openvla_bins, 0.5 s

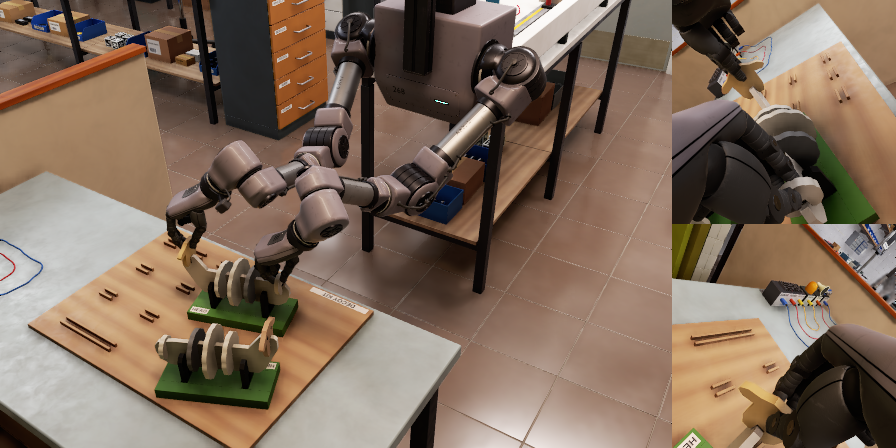R -310 39 1371, -7 81 58, -99 -10 2, 2, tips 15 37 124, 21 56 124, 5 53 125, -12 42 56, -28 39 51. L -118 107 1349, -2 78 62, 95 20 -23, 2, tips 15 -37 124, 21 -55 126, 5 -55 125, -12 -43 56, -28 -40 51. Base. Camera 983, -3 -82 -56

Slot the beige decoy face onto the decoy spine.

124 131 130 128 128 128 0 128 128 128 128 128 128 128 128 128 128 128 128 128 128 128 130 129 129 128 128 128 0 128 128 128 128 128 128 128 128 128 128 128 128 128 128 128 128 128 128
